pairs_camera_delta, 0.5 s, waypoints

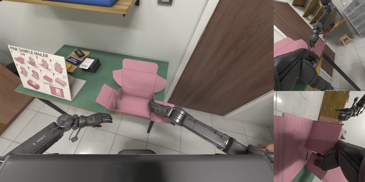R 106 80 687, -2 -41 91, -99 13 4, 0, tips 13 34 104, 18 46 105, 3 43 105, -11 40 102, -23 40 92. L -186 194 626, 40 41 82, -87 44 20, 66, tips 12 0 104, 18 -79 105, 3 -79 105, -11 -79 102, -23 -80 90. Base. Head 0 56. Camera 1438, 0 -56 -83

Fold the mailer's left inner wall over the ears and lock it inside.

R: position x=-1 y=+1 z=+2 rotation rx=+0.9 ry=+0.0 rz=+0.5 thumb thumb_x=+0 thumb_y=+12 thumb_z=-5 index index_x=-1 index_y=-5 index_z=-2 middle middle_x=+1 middle_y=-5 middle_z=-2 ring ring_x=+1 ring_y=-2 ring_z=-1 little little_x=+0 little_y=+0 little_z=+0 | L: position x=-124 y=-50 z=+15 rotation rx=+0.8 ry=+3.9 rz=+1.0 grip=+1 thumb thumb_x=+0 thumb_y=+0 thumb_z=+0 index index_x=+0 index_y=+0 index_z=+0 middle middle_x=+0 middle_y=+0 middle_z=+0 ring ring_x=+0 ring_y=+0 ring_z=+0 little little_x=-1 little_y=+0 little_z=+0 | base forward=+0 left=+0 turn_left=+0.0
